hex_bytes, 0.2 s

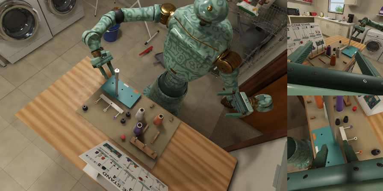R -72 800 538, 47 71 -52, -66 -11 -74, 40. L 498 676 342, -100 7 -6, -6 11 99, 110. Base. Camera 994, 13 88 46, 99 -15 0

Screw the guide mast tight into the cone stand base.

9398956C895D62455BA31800800800800800800000800800800
